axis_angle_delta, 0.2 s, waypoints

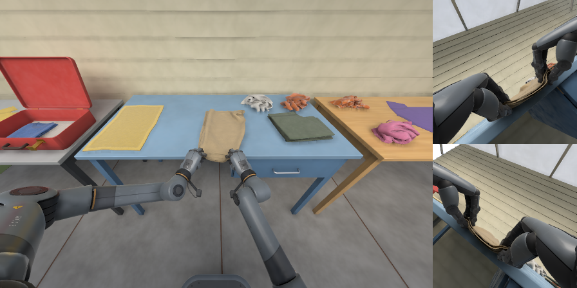R 600 -59 834, 76 31 -58, 54 21 82, 1, tips 16 35 124, 24 51 125, 6 53 126, -13 49 122. L 605 63 835, 76 -31 -57, -53 21 -82, 1, tips 16 -38 124, 24 -55 126, 6 -55 126, -13 -48 121. Base. Head 0 43. Camera 132 0 1358, 73 0 -68, 0 -100 0

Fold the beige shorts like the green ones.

right position: 0.1 -0.1 -0.1; rotation: -0.10 0.98 -0.18 0.3; gripper: 0.0; thumb: 0.4 3.1 -1.4; index: -0.2 -2.0 -0.9; middle: 0.0 -1.1 -0.5; ring: 0.0 -0.1 -0.1
left position: 0.1 0.1 -0.2; gripper: 0.0; thumb: 0.4 -3.2 -1.4; index: -0.2 2.1 -0.9; middle: 0.0 1.2 -0.6; ring: 0.1 0.4 -0.2
base: 0.0 0.0 0.0
